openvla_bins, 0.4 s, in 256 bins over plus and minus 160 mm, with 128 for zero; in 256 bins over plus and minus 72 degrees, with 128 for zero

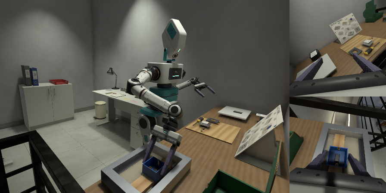R 40 300 622, -41 88 -23, -75 -19 64, 88. L 651 -21 1466, 38 61 -69, -92 26 -28, 128. Base. Camera 1296, 4 -97 -23

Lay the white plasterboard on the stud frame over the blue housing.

134 97 122 128 125 127 175 149 148 117 138 137 135 255 128 128 128
